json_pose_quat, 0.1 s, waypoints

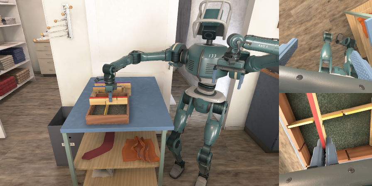R 571 -404 123, 0 0 -100, -75 -66 0, 4. L 356 216 324, 0 0 -100, 0 -100 0, 110. Base. Camera 1282 389 650, -72 -56 -41, -62 79 1
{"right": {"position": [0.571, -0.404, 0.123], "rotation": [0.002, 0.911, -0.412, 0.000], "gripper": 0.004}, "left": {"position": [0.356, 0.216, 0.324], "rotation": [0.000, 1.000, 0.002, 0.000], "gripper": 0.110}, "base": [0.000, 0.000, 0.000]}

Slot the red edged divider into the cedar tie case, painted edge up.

{"right": {"position": [0.585, -0.394, 0.109], "rotation": [0.001, 0.911, -0.412, 0.002], "gripper": 0.001}}
